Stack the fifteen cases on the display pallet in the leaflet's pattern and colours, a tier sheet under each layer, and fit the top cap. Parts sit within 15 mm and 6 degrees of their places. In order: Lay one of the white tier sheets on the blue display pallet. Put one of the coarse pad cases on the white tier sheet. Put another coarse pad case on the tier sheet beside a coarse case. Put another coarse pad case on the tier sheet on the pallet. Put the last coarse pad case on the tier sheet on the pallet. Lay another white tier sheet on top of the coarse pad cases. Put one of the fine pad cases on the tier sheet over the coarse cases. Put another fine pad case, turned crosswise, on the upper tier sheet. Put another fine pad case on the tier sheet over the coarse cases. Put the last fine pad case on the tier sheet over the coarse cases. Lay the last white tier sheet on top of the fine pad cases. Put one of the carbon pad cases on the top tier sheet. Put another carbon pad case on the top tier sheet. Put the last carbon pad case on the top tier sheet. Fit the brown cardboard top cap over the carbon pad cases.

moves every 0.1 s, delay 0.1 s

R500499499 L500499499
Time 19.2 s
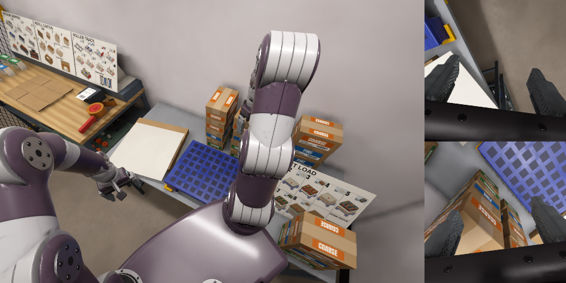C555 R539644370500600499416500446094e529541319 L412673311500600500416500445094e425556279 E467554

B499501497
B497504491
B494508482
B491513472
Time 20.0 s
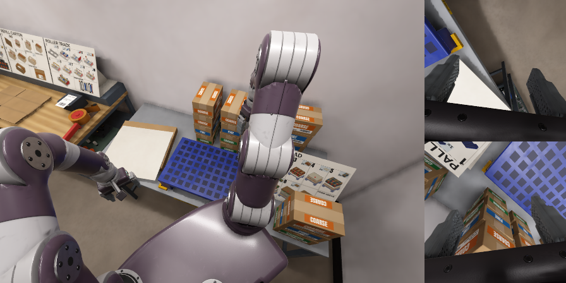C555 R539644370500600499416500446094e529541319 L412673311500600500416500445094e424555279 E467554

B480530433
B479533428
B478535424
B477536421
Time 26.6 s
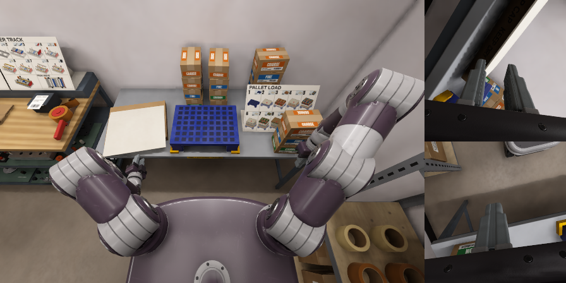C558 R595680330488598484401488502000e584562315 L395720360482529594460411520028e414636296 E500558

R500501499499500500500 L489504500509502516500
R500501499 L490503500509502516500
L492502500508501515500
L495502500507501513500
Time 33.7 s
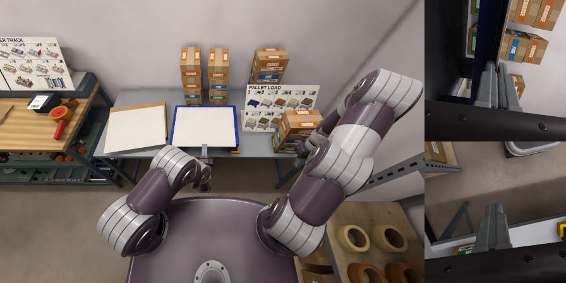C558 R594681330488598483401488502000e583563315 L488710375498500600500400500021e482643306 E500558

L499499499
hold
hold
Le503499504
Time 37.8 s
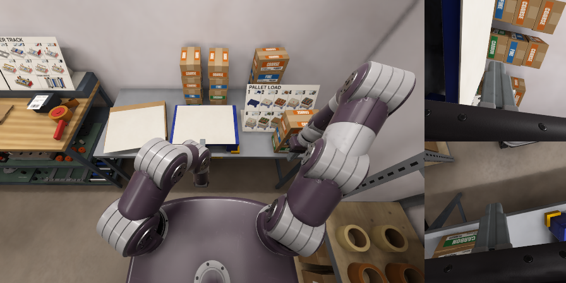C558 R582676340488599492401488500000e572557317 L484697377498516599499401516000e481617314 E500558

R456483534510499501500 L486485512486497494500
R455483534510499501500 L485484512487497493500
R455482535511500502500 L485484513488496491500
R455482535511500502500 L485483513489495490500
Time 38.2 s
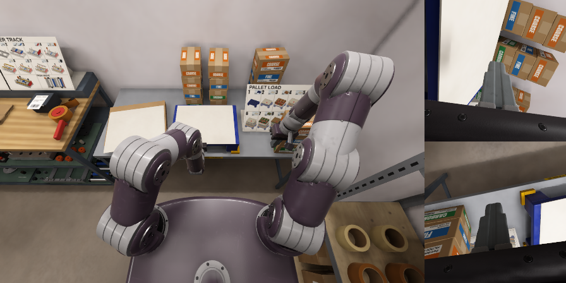C558 R563670355487599506401488498000e559553317 L479690383497536593489407535000e475600317 E500558

R455482534510499502500 L485482513490495489500
R455482534510499502500 L484482513490494488500
R455483535511500502500 L484481514490494487500
R455483535511500501500 L484481514490494486500
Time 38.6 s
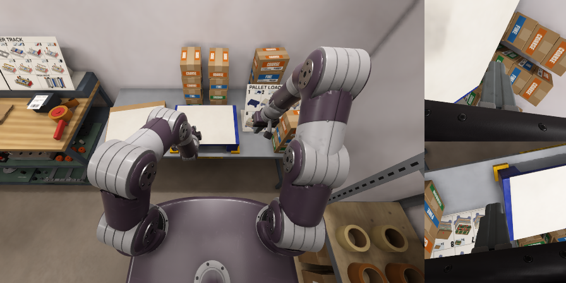C558 R544663370486597520401486495000e549552317 L472683389498550587470417547000e467587318 E500558

R456482534510499501500 L484480514491493486500
R456482534510499502500 L484480514491492485500
R457483533510499502500 L485480515491492485500
R459484532510499501500 L485479515491492485500
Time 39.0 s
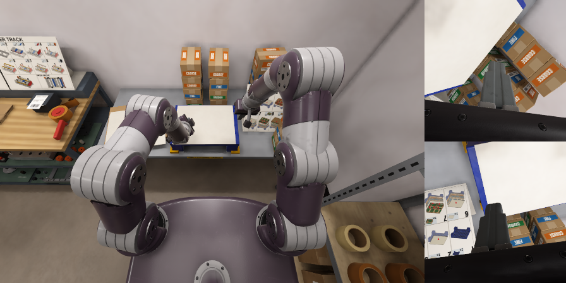C558 R525656385484593533401486492000e539553318 L465675395501561579447433553000e459577317 E500558

R459483531510499501500 L483478515491490486500
R459484530509500502500 L482478515491488488500
R460484530509500502500 L482478515491487490500
R462485530509499501500 L482478516491486491500
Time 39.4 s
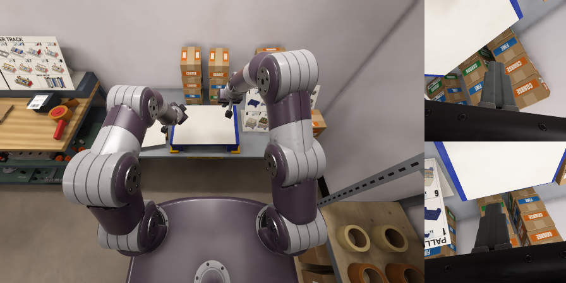C558 R508650398483588545401486490000e531557320 L458666402503571570427453550000e454571317 E500558

R464485528509499501500 L482477516491486491500
R465486526509499501500e491509504 L482477516492486491500e492487512
R467487524508499501500 L481477515492485491500
R470489523507500501500 L481478515492485491500
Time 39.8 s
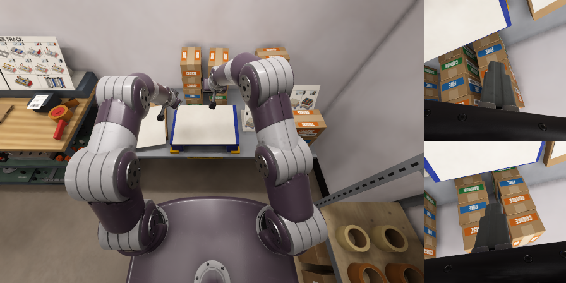C558 R493645410482581555402487487000e523563323 L450657409500579561412470538000e451566321 E500558

R474490520507500501500 L482478515493486490500
R477490517507499501500 L484478515494487488500
R481491514505499501500 L486479513496488486500
R485493511504500500500 L488480513497490485500
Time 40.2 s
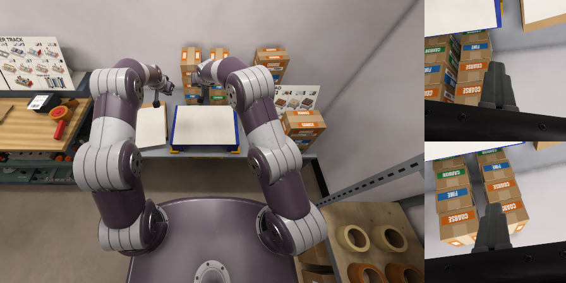C558 R481641419480576562402487485000e518569325 L443648416502585552403490521000e446567324 E500558

R489494508504500500500 L489481512498491485500
R492495506 L491483511498492487500
R495496504502500501500 L494487508499494490500
R497498502 L496491505499496494500
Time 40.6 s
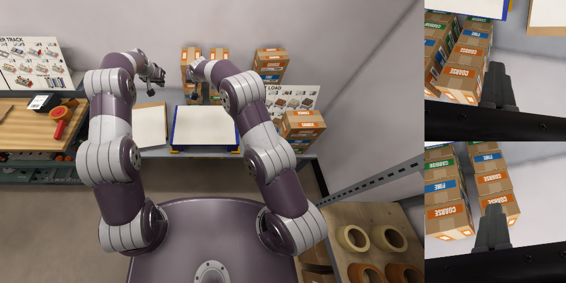C558 R477639422480574565402487485000e516573326 L438640421513586550401511508000e441570327 E500558

R499498500 L499495502500498497500
L500498499
hold
hold
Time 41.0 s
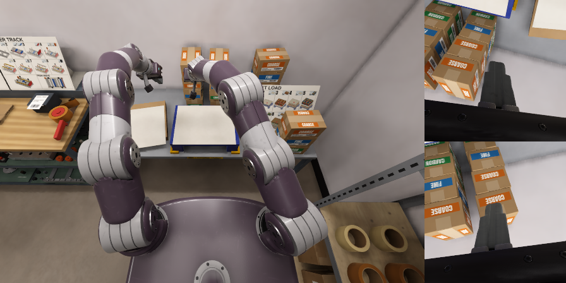C558 R476639423480573565402487485000e516573326 L437639422516585550401515505000e440571327 E500558

hold
hold
R502499499
L502498499
R502499498
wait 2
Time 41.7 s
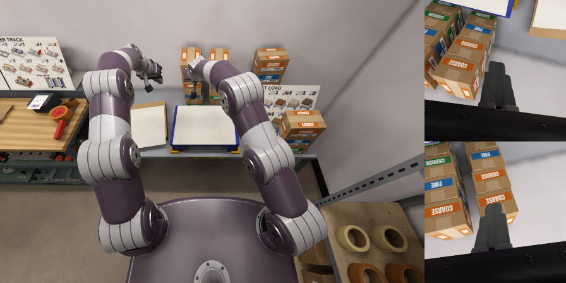C558 R476639423480573565402487485000e516573326 L437639422516585550401515505000e440571327 E500558

hold
B502500500
B509499500
B519497500
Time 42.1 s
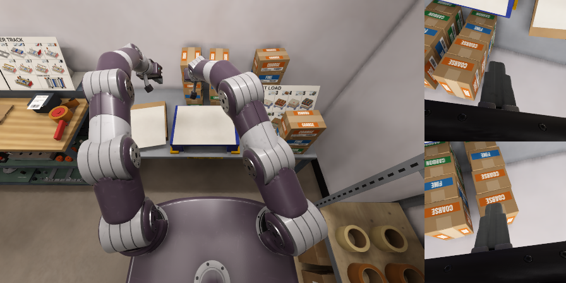C558 R476638424480573566402487485000e516573328 L437638422516585550401515505000e441571329 E500558

B529495500
B538494500
B545493501
B551493501
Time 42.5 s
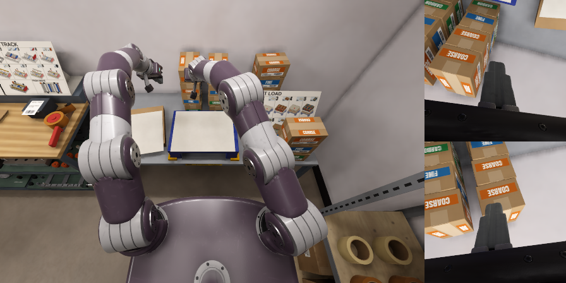C558 R476639424480573565402487485000e516573327 L437639423516585550401515505000e440571328 E500558

B555492500
B556491500
B556491501
B555492501
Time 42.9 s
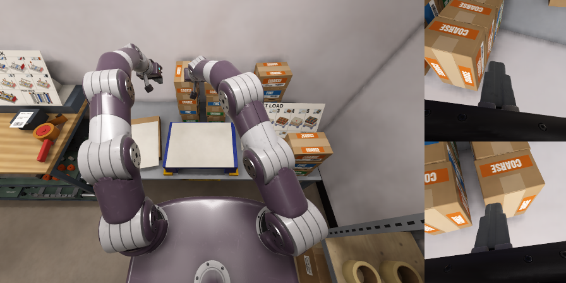C558 R476639423480573565402487485000e516573326 L437639422516585550401515505000e440571327 E500558

B551493500
B545493500
B538494500
B530496500
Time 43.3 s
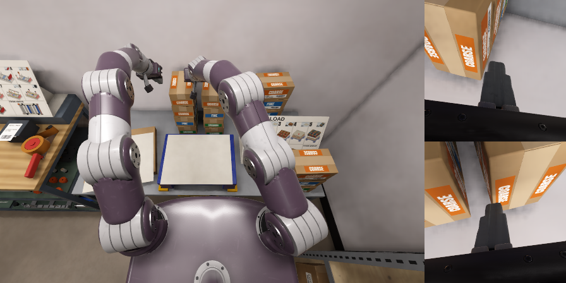C558 R476639422480573565402487485000e516573325 L437639421516585550401515505000e440570326 E500558

B520497500
B509498500
hold
hold
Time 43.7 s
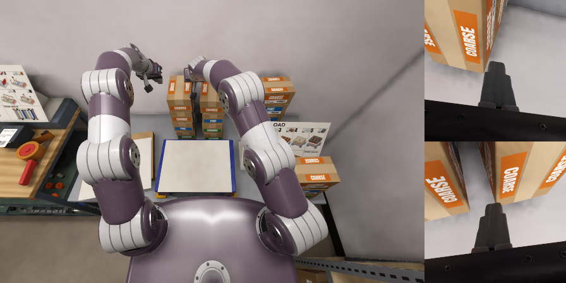C558 R476639422480573565402487485000e516572324 L437639421516585550401515505000e440570325 E500558

L501499498
hold
hold
hold
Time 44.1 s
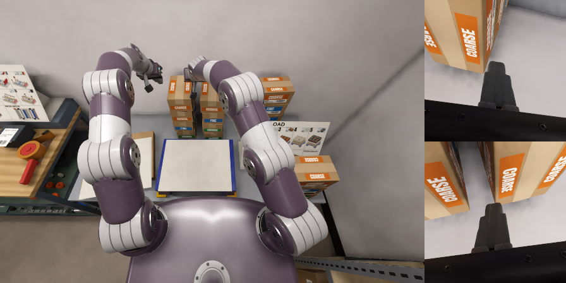C558 R476639423480573565402487485000e516573327 L437639422516585550401515505000e440571327 E500558

hold
hold
hold
R503508499 L502507500
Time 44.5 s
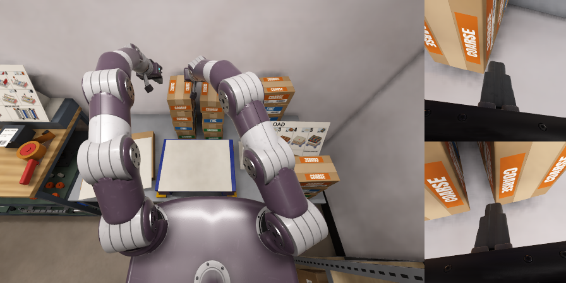C558 R476639423480573565402487485000e516573327 L437639422516585550401515505000e440571327 E500558

R505518499 L504516501
R505526498500501500500 L504523500
R504528498 L504526499
R503525498 L503524499
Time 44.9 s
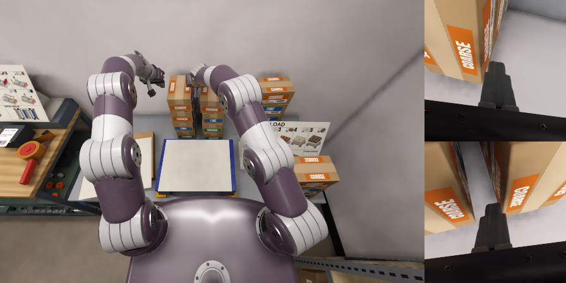C558 R477649423481573565402487486000e516577328 L438648422516585550401515505000e441575329 E500558

R502518499 L502519499
R498510498 L506509498
R494503498 L510501498
R492499498 L512498498
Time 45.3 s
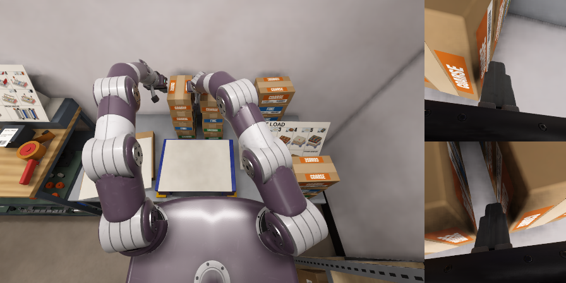C558 R476655423481573565402487485000e514581329 L440654422516585550401515505000e442577330 E500558

R493498498 L511498499
R496494498 L507494499
R496488498 L506489499500501500500
R497481498 L505482499
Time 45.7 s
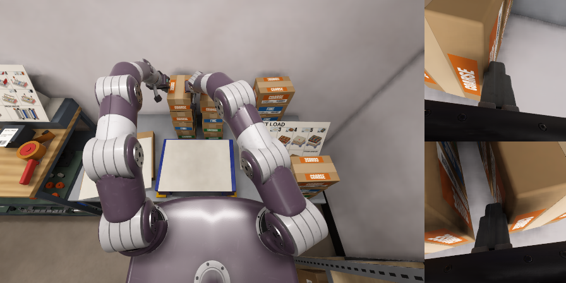C558 R475653423482573565402488486000e514580329 L442652422515585550401514505000e443576329 E500558

R497477497 L505478499
R497478497 L505480499
R497483498 L505485499
R497490499 L505491499
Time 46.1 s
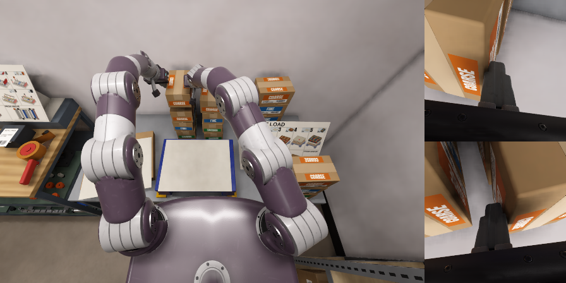C558 R475646423482573565402488486000e514577328 L442645423515585550401514505000e443573329 E500558

hold
R497497498
hold
R497496497 L505497499
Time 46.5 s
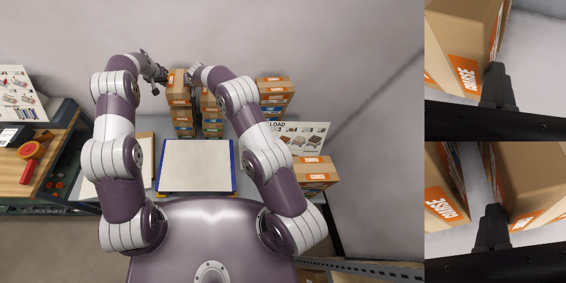C558 R475645423482573565402488486000e514576327 L442644422515585550401514505000e443572328 E500558

R500489497 L508491498500501498500
R503481496500498502500 L511483497500502497500
R509470494500498503500 L516472495500503496500
R515462492501498504500 L522463493500503495500
